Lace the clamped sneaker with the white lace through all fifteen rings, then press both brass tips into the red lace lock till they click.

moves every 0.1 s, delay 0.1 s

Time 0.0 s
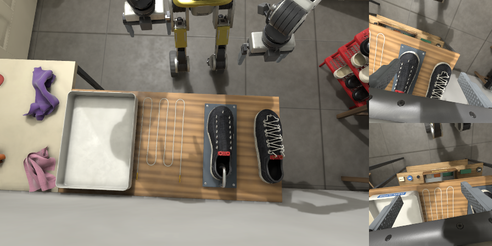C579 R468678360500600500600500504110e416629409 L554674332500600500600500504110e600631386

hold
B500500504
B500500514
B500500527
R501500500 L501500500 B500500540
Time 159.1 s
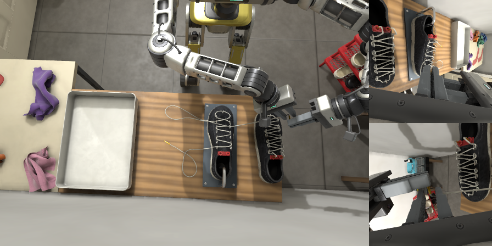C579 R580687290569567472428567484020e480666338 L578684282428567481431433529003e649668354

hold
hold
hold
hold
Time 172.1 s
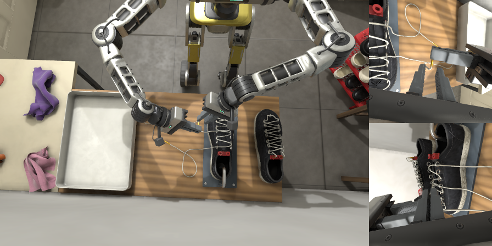C579 R508709283585547477448582475003e430686360 L510707291448582474415455526020e605660333

hold
hold
hold
hold
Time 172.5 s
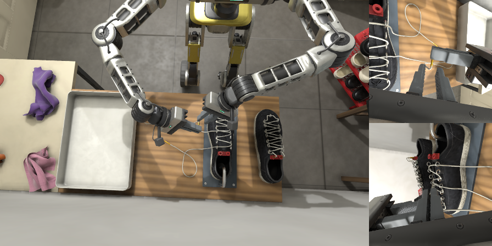C579 R508709283585547477448582475003e430686360 L510707291448582474415455527020e605660333

hold
hold
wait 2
L495506498502496501500
L491512496504494502500
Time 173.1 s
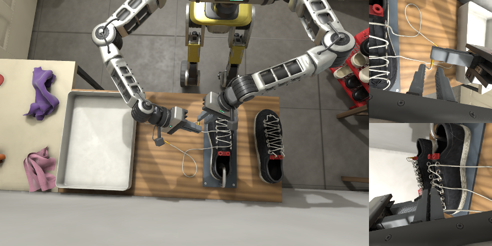C579 R508709283585547477448582475003e430686360 L510707291448582474415454526020e604660333

L491511496503496502500
L495506498
L499502499
hold
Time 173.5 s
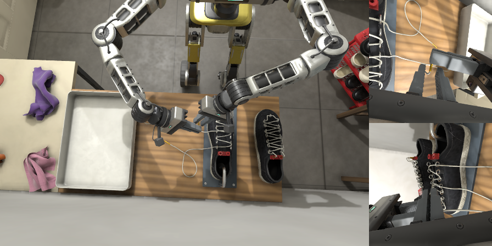C579 R508709283585547477448582475003e430686360 L507711290448581474415452520020e602662332

L500501500500500500480
hold
L500500500
hold
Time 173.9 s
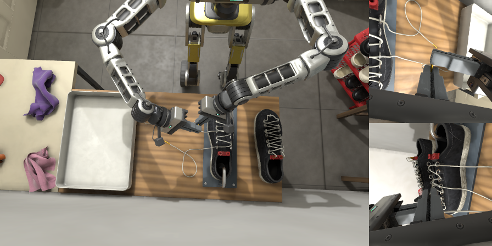C579 R508709283585547477448582475003e430686360 L507711290448581474415452519003e602662332

hold
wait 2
R500500500500500500511
hold
hold
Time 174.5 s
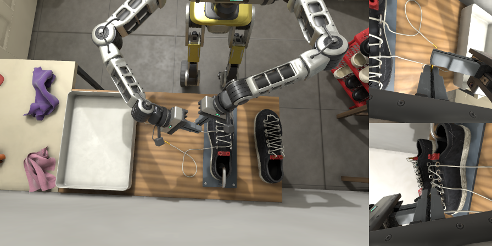C579 R508709283585547477448582475014e429686360 L507711290448581474415452520003e602662332

hold
R496498501500500500506
R479489503500500501500
R461479503500501504500 L501501500501496500500
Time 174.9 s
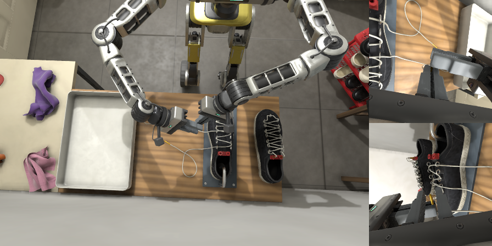C579 R506708283585547477448582475020e428685362 L507711290448581474415452520003e602662332

R452476498500503510500 L503503499505483500500
R453479493501505515500 L505506498508470501500e489482504
R461483491501505515500 L506508497509464502500e485480505
R470486493500504512500 L506508496510463502500
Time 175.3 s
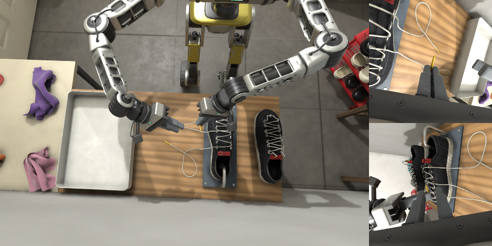C579 R486698282575561473434572479020e425676365 L508713289457584466414451488003e598656334

R484493496 L507507496511463502500
R495498499500501502500 L507507495510464501500
R500501500 L508508495510464501500
L508508495510463502500
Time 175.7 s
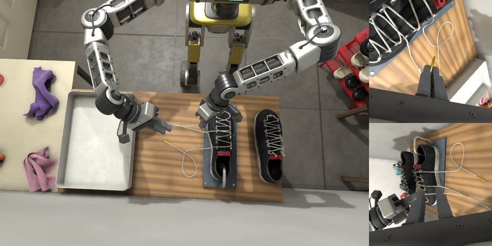C579 R480695281569567471428566481020e425674365 L511717287476589461436455438003e589653335

L509508494510463502500
R501500500 L510508494510465502500
L512507495508471501500
L517508496506479501500
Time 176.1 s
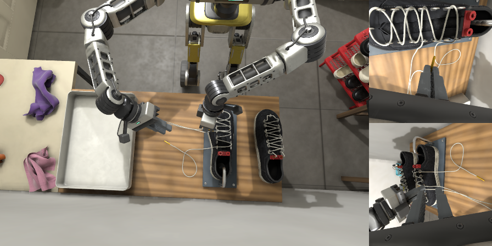C579 R480696281569567471428566481020e425674365 L515720284494594466480466408003e582655335

L526508496503489501500
L533508496
L526510495
L514512494
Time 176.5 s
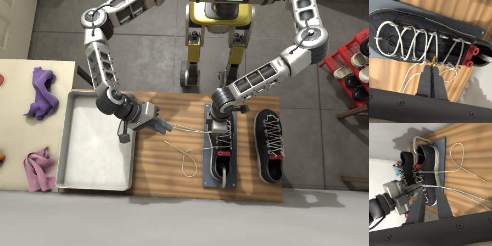C579 R481696281569567471428566481020e425674365 L527724282498595469494469405003e590656334

L505507492500500499500
L501501490
L500499494
hold
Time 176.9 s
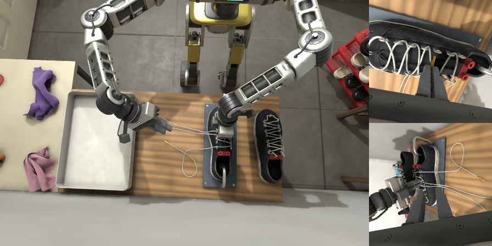C579 R480696281569567471428566481020e425674365 L529726278498595470494470405003e589658333

hold
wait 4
L500502499
L501503498
L505503498
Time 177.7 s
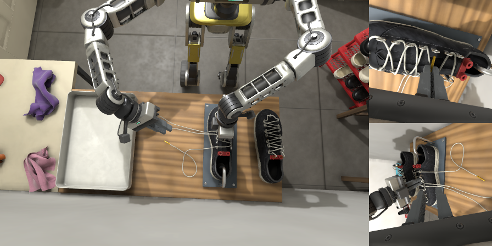C579 R481696281569567471428566481020e425674365 L529727278498595470494469405003e589658333

L510502498
L513501499
L512501499
L507501500
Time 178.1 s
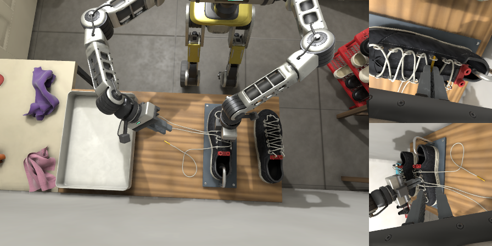C579 R481696281569567471428566481020e425674365 L534727277498595469494469405003e594658333

L503501500500500500513
hold
L500499500
L500498500
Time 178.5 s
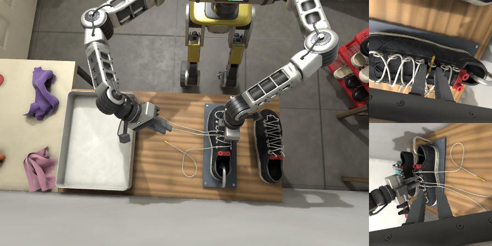C579 R480696281569567471428566481020e425674365 L535728277498595469494469405016e594658333

L499497501
L500492503
L502488504e503489504
L513491502
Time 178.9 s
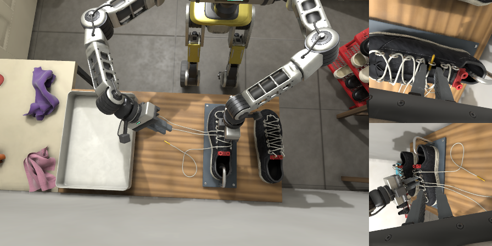C579 R480696281569567471428566481020e425674365 L535725278498595469494469405016e595655334

L522497500
L517500500
L506500500
hold
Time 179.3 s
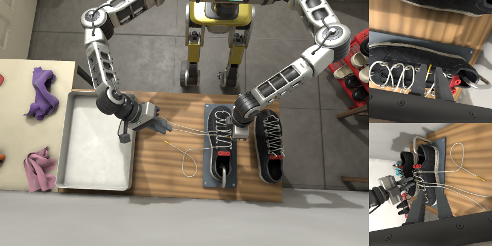C579 R481696281569567471428566481020e425674365 L542723278498595469494469405016e601654334

hold
L501505498
L502510497
L501512496
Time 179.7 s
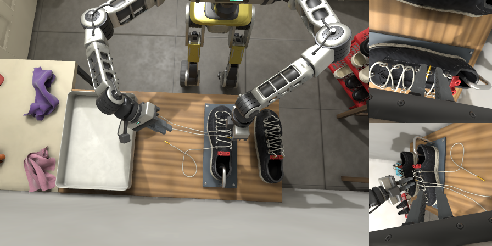C579 R481696281569567471428566481020e425674365 L542725278498595469494469405016e600655334

L500511496
hold
L500502500
L500500500500500500484
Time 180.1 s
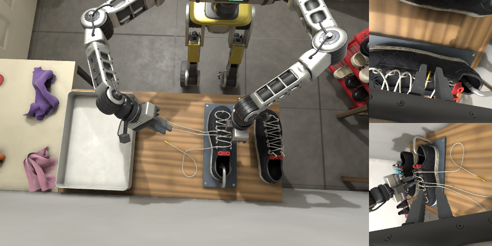C579 R481696281569567471428566481020e425674365 L542728276498595469494469405016e600657333

L500500500
hold
hold
hold
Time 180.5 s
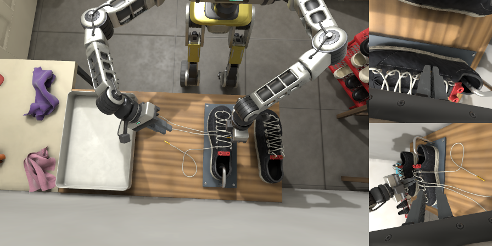C579 R481696281569567471428566481020e425674365 L542728277498595469494469405003e600657333

hold
R519495501501500500500 L509498500
R539490502 L520495500
R550487502501501500500e513488488 L528488499
R552486502e517486485 L529480498499502500500
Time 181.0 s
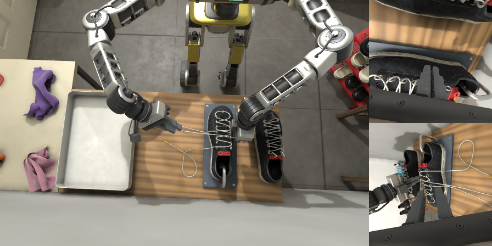C579 R494692281569567472428567482020e429671362 L549726276498595469494469405003e606655335

R553485503501501499500e519486485 L526474497495514501500
R553486503501501499500 L523471496490528502500
R553485503501501499500 L521469495487534503500
R553486503 L519469495486536504500
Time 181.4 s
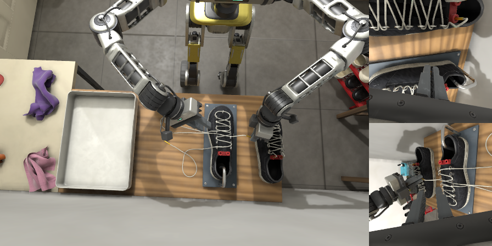C579 R518686282569567472428568484020e438665354 L560713274483590460463457418003e624653341

R552486502501501500500 L518468495485537503500
R553486502501502500500 L518468496485537503500
R553485503 L517469497486536503500
R552485503501501499500 L517469497486536503500
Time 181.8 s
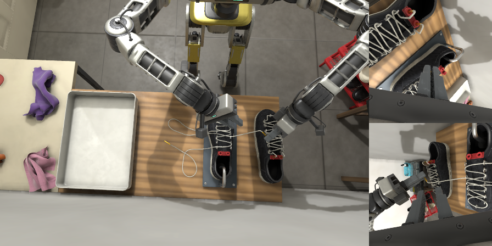C579 R542679282568567471428568487020e453658347 L568699272455579459431440459003e640660349

R552486502 L517468498485537503500
R552487502501501499500 L517468499485537502500
R550493501 L515470499486534502500
R544501498 L512474500488529502500
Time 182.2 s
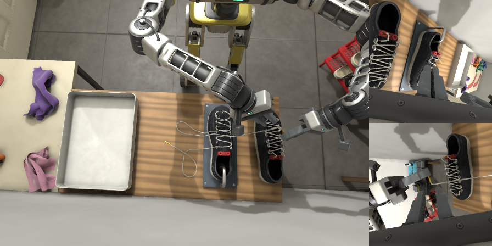C579 R565674283569567472428569489020e472654343 L575685272432569474427433513003e642665349

R534510494 L507486500493518502500
R524516493 L502496500
R512511495
R503504499 L499500500499500499500
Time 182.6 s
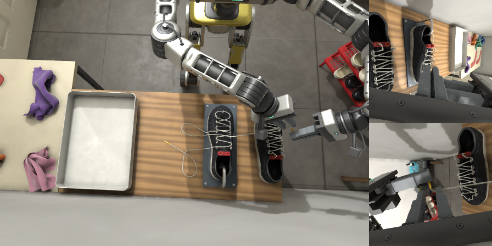C579 R576679280569567472428569489020e484656341 L577681271427566481432433528003e640666347

R500500500
hold
R500500500
hold
hold
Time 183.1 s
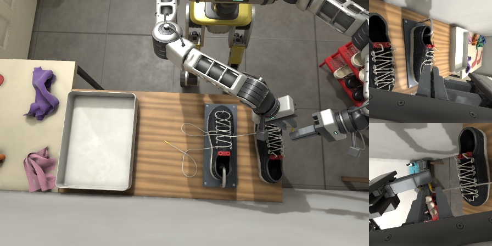C579 R576679280569567472429569489020e484656341 L577681272428566481431434529003e640666347

R505506499
R510511498
R510511498
R505506498
